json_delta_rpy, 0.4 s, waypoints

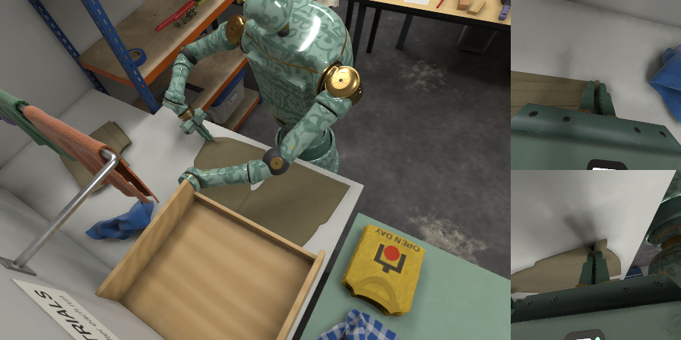R 422 -177 25, -15 55 -82, -97 -26 1, 3. L 763 72 21, 69 14 -71, 19 -98 0, 8. Base. Camera 721 615 999, -28 -45 -85, -72 68 -12

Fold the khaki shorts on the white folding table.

{"right": {"position": {"x": -5.3, "y": 16.3, "z": 54.2}, "rotation": {"roll": -0.2, "pitch": -0.3, "yaw": -0.1}, "grip": 0.02}, "left": {"position": {"x": -2.5, "y": 8.2, "z": 30.8}, "rotation": {"roll": 0.1, "pitch": -0.2, "yaw": 0.0}, "grip": 0.07}, "base": {"forward": 0.0, "left": -0.1, "turn_left": 0.0}}
